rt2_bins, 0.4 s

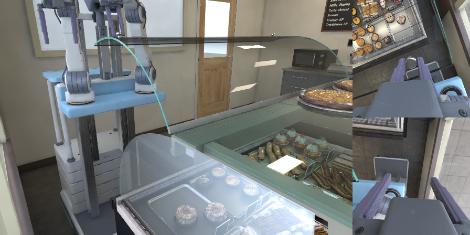R 558 -294 636, 0 0 -100, 0 -100 0, 80. L 578 -95 660, 32 0 -95, -29 -95 -10, 23. Camera 1464 -497 651, -75 57 -33, 61 79 0

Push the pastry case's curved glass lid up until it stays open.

0 128 128 128 128 128 128 0 131 128 129 127 128 128 131
